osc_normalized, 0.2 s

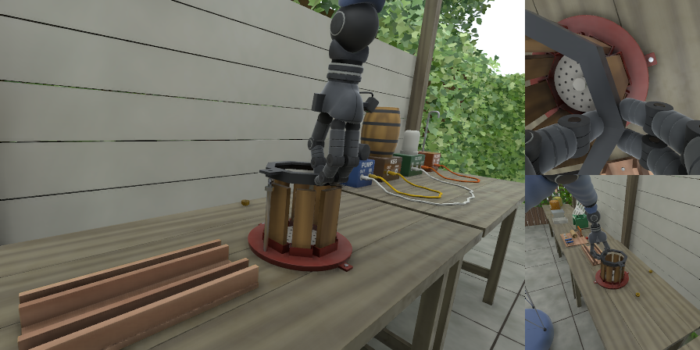R 442 -601 193, 10 -13 -99, -55 82 -16, 9, tips 0 -17 176, 15 14 177, -15 14 177. Base. Camera 409 -43 297, 27 -94 -20, -96 -29 6

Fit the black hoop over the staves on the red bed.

[0.000, 0.000, 0.000, 0.000, 0.000, 0.000, 1.00, 0.000, 0.000, 0.000, 0.000, 0.000, 0.000, 0.000, 0.000, 0.000, 0.000, 0.000, 0.000]
